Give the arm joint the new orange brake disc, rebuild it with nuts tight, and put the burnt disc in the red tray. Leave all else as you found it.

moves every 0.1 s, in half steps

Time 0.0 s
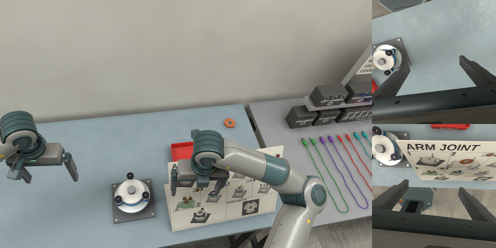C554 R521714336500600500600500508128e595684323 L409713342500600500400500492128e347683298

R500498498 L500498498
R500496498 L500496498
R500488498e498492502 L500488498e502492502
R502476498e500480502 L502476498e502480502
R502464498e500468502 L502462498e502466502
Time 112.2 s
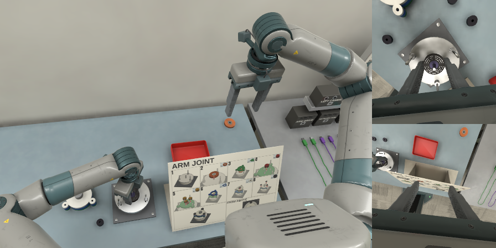C554 R550661378500600500596500528076e627629379 L467760349500600500533500595053e396691303

R519578552500520500500e551486476 L500468498500500500490
R525600567502524500500e551492476 L500448498500500500490
R527610576502526500500e543516485 L502434498
R529616580502528502500e529542495 L502420502
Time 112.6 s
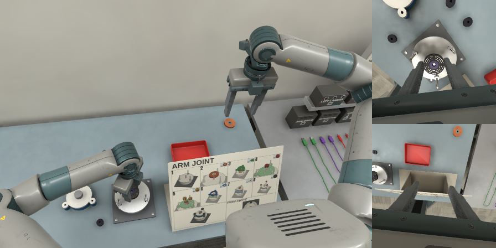C554 R555678390501600499599499513077e635627376 L467751349500600500533500595053e395686305

R528618582502530502500 L503414509500504500500
R528620582502530500500 L505426527500512500500
R528618582502530500500 L511448551500522500500
R528618580502528500500 L518476584500536500500
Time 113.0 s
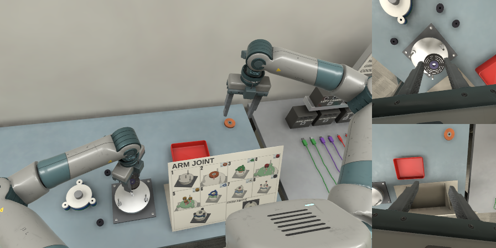C554 R559699404500600499600500495077e639638376 L468740355500600500540500591053e395680309

R529620580502528500500 L525496612500548500500
R529620580502528500500 L538508629500558500500
R528620582502530500500 L554512629502562500500
R528618582502530500500 L572514622504566501500
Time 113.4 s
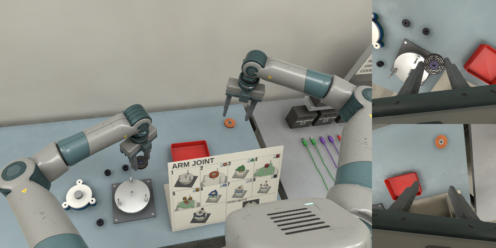C554 R563717417500600499598500481077e638649377 L473741374500600498565501576053e407678322

R527618580504530501500 L590514609504568501500
R527618580504528499500 L608516592504568499500
R527618580504528499500 L621514576502568498500
R527618580502528500500 L632514558502564498500
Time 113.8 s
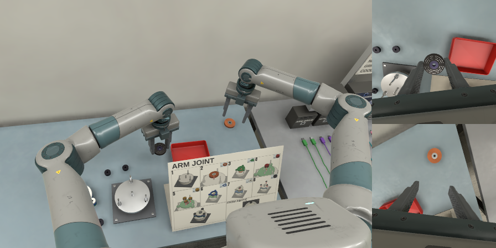C554 R569740433500600499593499462077e634659378 L493744393500600499592501540053e426677336

R525616579502528500500 L636516544502562498500
R523612577502528500500 L630522533504556499500
R522604571504526499500 L615530526504548501500
R517582554504520499500 L584550517502536500500
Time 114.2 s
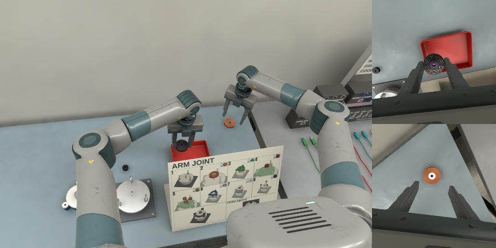C554 R573759446500600499585499448077e625669380 L515749399500600499600501509053e446677345

R510556536504514499500 L553564509502522498500
R503528519502508500500 L526564503502512498500
L511548498
L502526498
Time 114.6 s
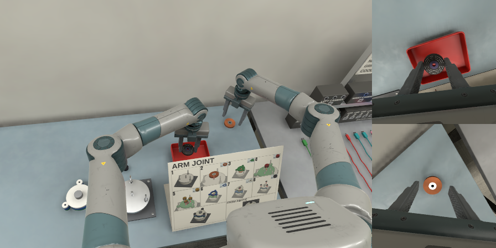C554 R574765450500600499583500444077e619674381 L520759400500600500600500502053e454682346

hold
hold
hold
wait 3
R497496495
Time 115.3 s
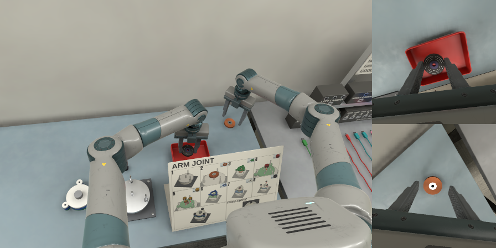C554 R574765450500600500583500444077e619674381 L520760400500600500600500502053e455683346

R497494493 L497496495
hold
R497494495
hold
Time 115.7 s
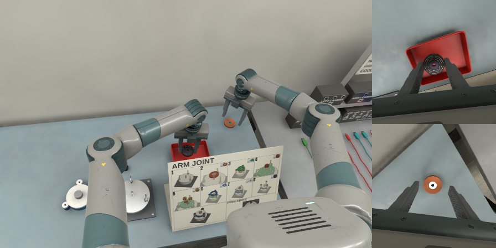C554 R574765450500600500583500444077e620673381 L520760400500600500600500502053e454683346

L498498498
hold
hold
L498512498
L498526498
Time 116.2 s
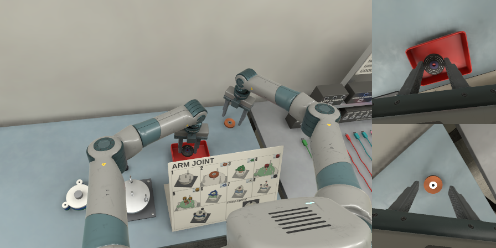C554 R574765450500600500583500444077e620673381 L520761400500600500600500502053e454683346

L498546498
L500556498
L499552496
L499540496
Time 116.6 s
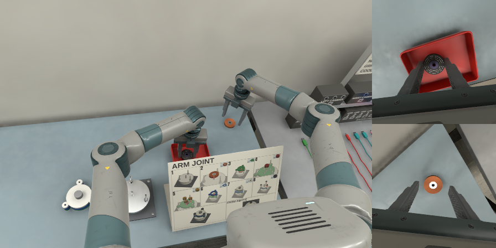C554 R574765450500600500583500444077e620673381 L520770400500600500600500502053e457688344

hold
L498508498
L500500498
hold
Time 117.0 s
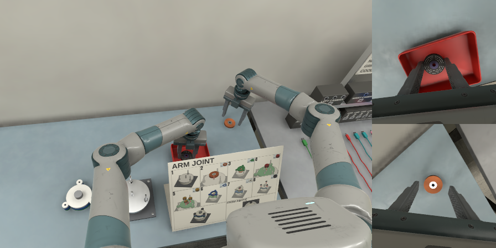C554 R574765450500600500583500444077e620673381 L520772400500600500600500502053e457689344

hold
hold
L498498498500500500515
L498498498500500500513
hold
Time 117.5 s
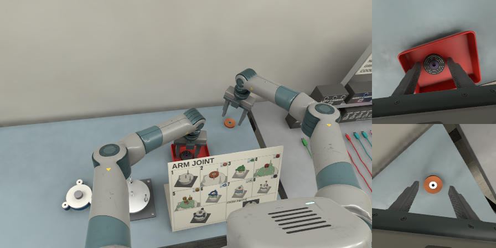C554 R574765450500600500583500444077e620673381 L520772400500600500600500502068e457689344

hold
R499504496 L498490498
R495520495 L498474498
R495536495 L498448498
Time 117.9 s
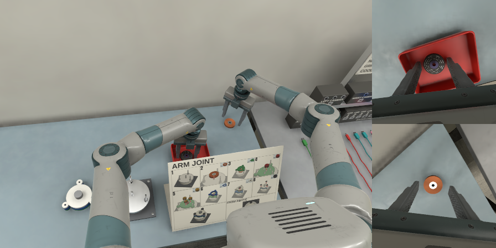C554 R574765450500600500583500444077e619674381 L520771400500600500600500502066e457688344

R494542497 L498420498
R498536498 L490406496
L476408496
L446430493498498500525
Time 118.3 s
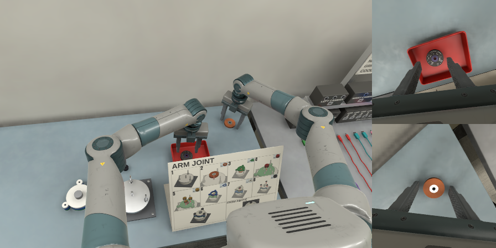C554 R573773450500600499583500444077e616678381 L518757400500600501600500502066e453681346

R499498496 L411456488498496500500
L382478487500494500540
L363490484500494500525
L353496484500494500500
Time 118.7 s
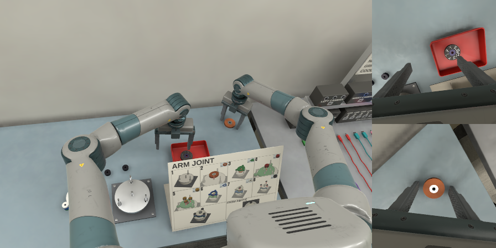C554 R573773449500600500583500444077e617678381 L504751399500600500600500504116e437678342

L349496483498494500500
L349498483498494500500
L349498483498494500500
L349498483500494500500
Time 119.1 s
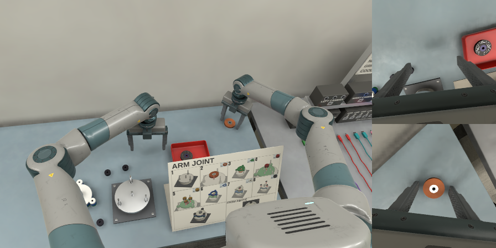C554 R573773449500600500583500444077e617678381 L475751396500600500600500508116e419677332

L349496483500494500500
L349496483500492500500
L349496483
L349498483500494502500
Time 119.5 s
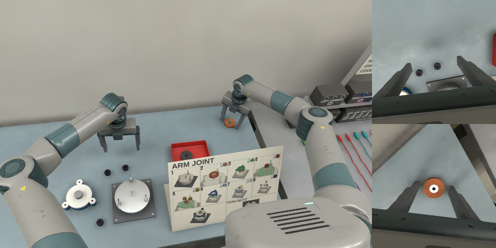C554 R573773449500600500583500444077e617678381 L452751394501600500599499511116e404675321

L351498484500494502500
L351498484500492502500
L351496484500492500500
L353496484
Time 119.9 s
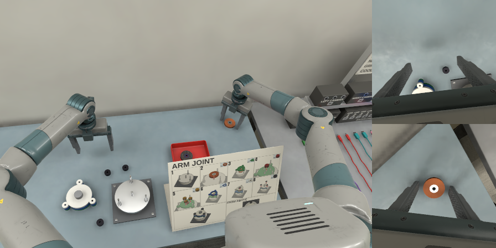C554 R573773449500600500583500444077e617678381 L423751391500600500599500516116e395673311

L358496485500494500500
L378498487
L410498490502496502500
L446498495502498502500
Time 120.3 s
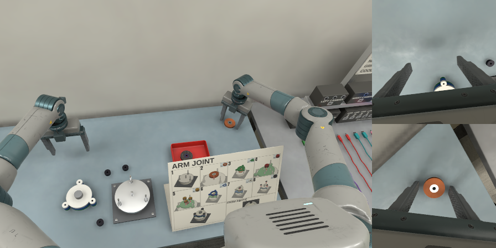C554 R573773449500600500583500444077e617678381 L402751389501600499598499518116e390672305

L474496495
hold
hold
L500498498
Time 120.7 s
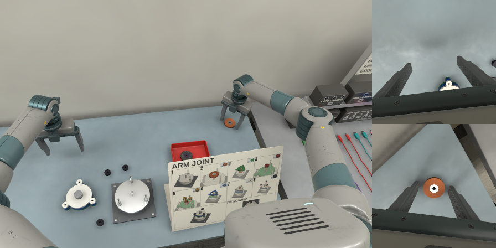C554 R573773449500600500583500444077e617678381 L398750389500600500598500519116e389671304

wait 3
R502498498 L504498499
hold
L504498499
R503500496
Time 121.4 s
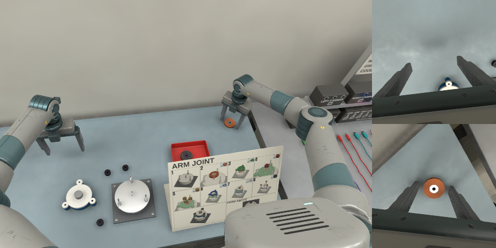C554 R573773450500600500583500444077e617678381 L399751389500600500598500519116e390671305

hold
hold
hold
R500496498500500500460
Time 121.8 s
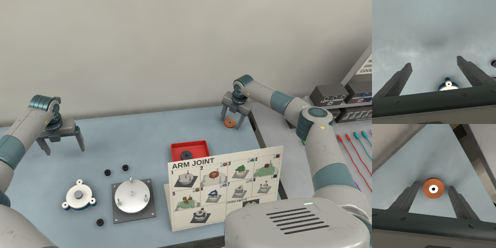C554 R573773449500600500583500444076e617678381 L399751389500600500598500519116e390671305

R500496498500500500460
R500496498500500500460
R500498498502500500490
R500496498502500500490
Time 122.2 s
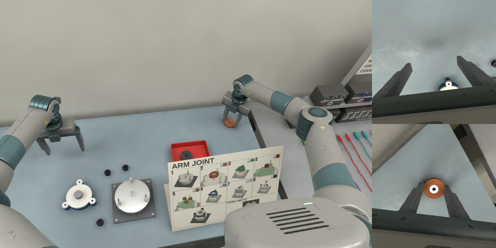C554 R573773450500600500583500444052e617678381 L399751389500600500598500519116e390671305

R501482496500500500490
R501462496
R500428498
R498396498
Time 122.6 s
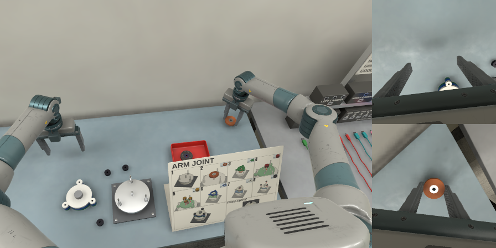C554 R573766450500600500583500444052e619675381 L399751389500600500598500519116e390671305

R488374490500498500500
R469370478500496500500
R442388461500490500500
R416412447498486500500
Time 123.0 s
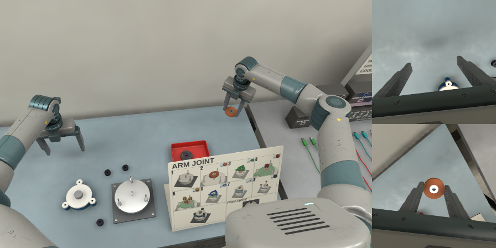C554 R567745446500600501585500447052e623665382 L399751389500600500598500519116e390671305

R394446433498482500500
R381470426498480500500
R376486421500478500500
R374492421500478500500e430500516
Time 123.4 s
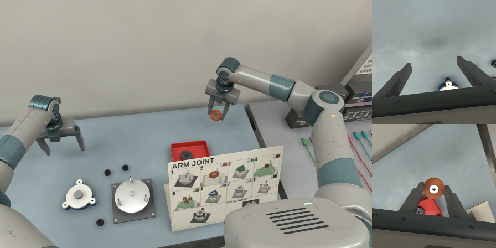C554 R547740433501600500591500458052e617662384 L399751389500600500598500519116e390671305

R374494421500478502500e426498515
R374496421498478502500
R374496419498478502500
R374496419500480500500
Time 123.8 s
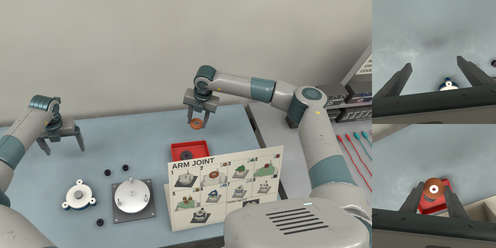C554 R525740420500600500595500470052e605661386 L399751389500600500598500519116e390671305

R374494421500480500500
R374494421500478502500
R374494421500478502500
R376496419500478502500
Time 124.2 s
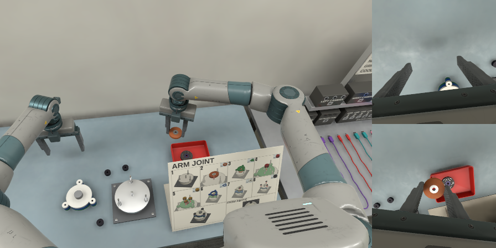C554 R506739408500600500598500480052e588662387 L399751389500600500598500519116e390671305

R379496414500478500500
R384496407500478500500
R394494398500478502500
R404494390500476502500
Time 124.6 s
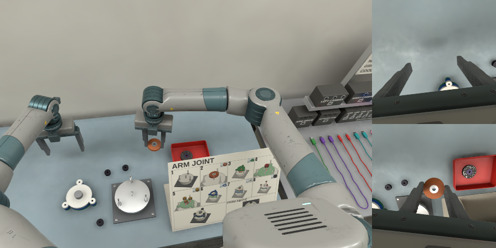C554 R483739391501600500600499495052e569663384 L398751389500600500598500519116e390671305

R418494378500476502500
R432496370500476502500
R445496362500478502500
R458496361500478500500
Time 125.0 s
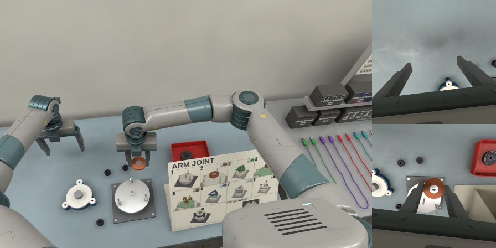C554 R471738369500600500600500509052e556663381 L399751389500600500598500519116e390671305

R470502371500480500500
R481512389500484500500
R490536421498490500500
R495554450498494500500
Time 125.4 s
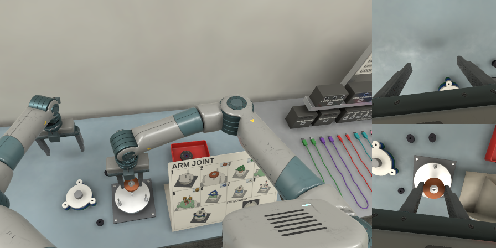C554 R467742351500600500598500518052e548665377 L399751389500600500598500519116e390671305

R500558478
R502548490500498502500
R502528498
R502512498
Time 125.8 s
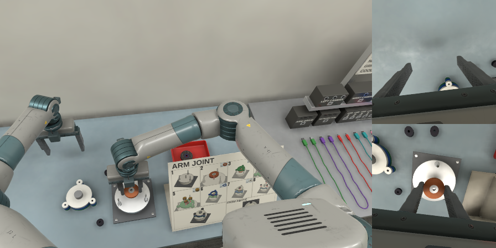C554 R467750349500600500598500519052e547671376 L399751389500600500598500519116e390671305

hold
hold
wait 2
R504500501
R504504499
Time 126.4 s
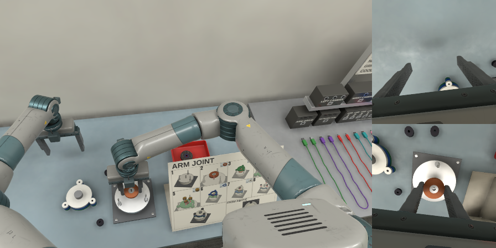C554 R467750349500600500598500519052e547671376 L398751389500600500598500519116e390671305

R504508499
R502510498
R502512498
R502512498
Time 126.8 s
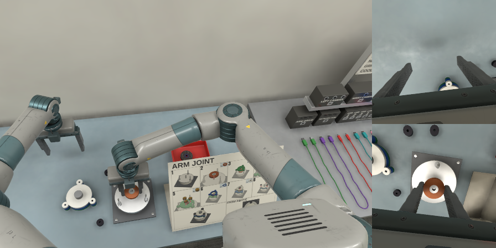C554 R467753350500600500598500519052e547672375 L399751389500600500598500519116e390671305

R502512498
R502512498
R502512498
R502512498
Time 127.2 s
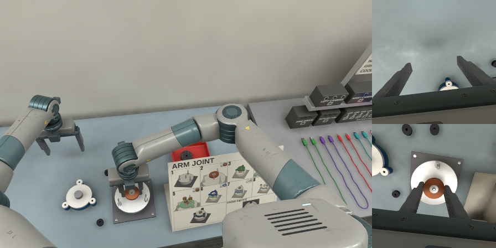C554 R467755350500600500598500519052e547674375 L399751389500600500598500519116e390671305

R502512498
R502512498
R502512498
R502512498
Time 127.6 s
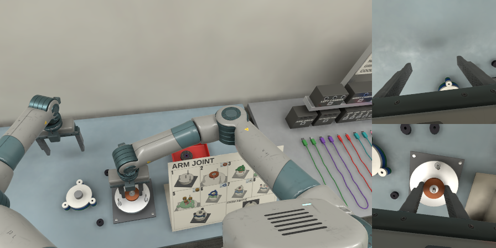C554 R467758350500600500598500519052e547675374 L399751389500600500598500519116e390671305

R502512498
R502512498
R502510498
R502506498
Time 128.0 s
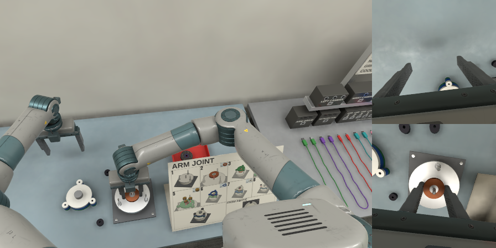C554 R467760350500600500598500519052e547677374 L399751389500600500598500519116e390671305

hold
hold
R502500498500500500517
hold
hold
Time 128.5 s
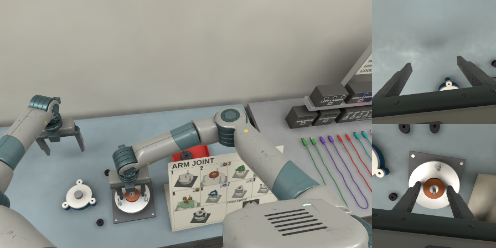C554 R467760349500600500598500519068e547677374 L399751389500600500598500519116e390671305

hold
R502492498
R502478498
R502456498
R502426498
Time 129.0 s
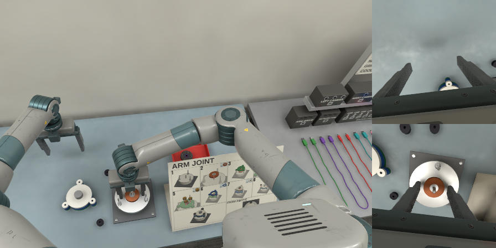C554 R467757349500600500598500519069e547675374 L399751389500600500598500519116e390671305

R504400503
R505382507
R506380521500504500500
R510396546500508498500
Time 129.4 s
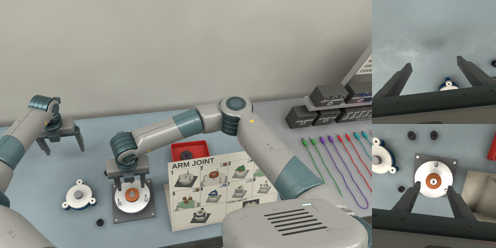C554 R467739351499600500598500518069e548664377 L399751389500600500598500519116e390671305

R517420576500510498500 L505498493
R526450606500514498500 L512502480
R537468624500518500500 L522506457e483500473
R552480631500520500500 L536512425e469502448
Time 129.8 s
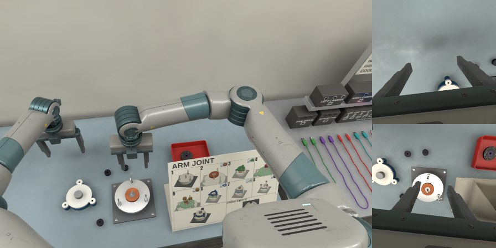C554 R470729367500600500599500511069e554657381 L400751386500600500598500519116e388672302

R567482628500522500500 L547518397e460504428
R583482616500522500500 L556522376
R597482605502522500500 L560522368
R614482593502520500500 L560524368
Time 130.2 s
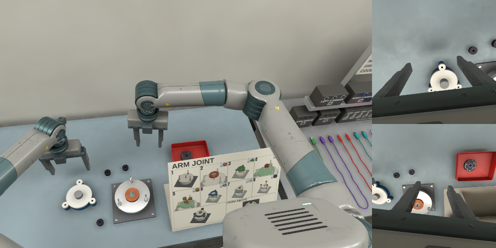C554 R483726388500600500600500498069e568655385 L408755368499600501598501519116e381672288

R624484579502520500500 L555522382
R633484566500520500500 L544516410
R636484557500520500500 L529510440
R639484553500520500500 L516504468
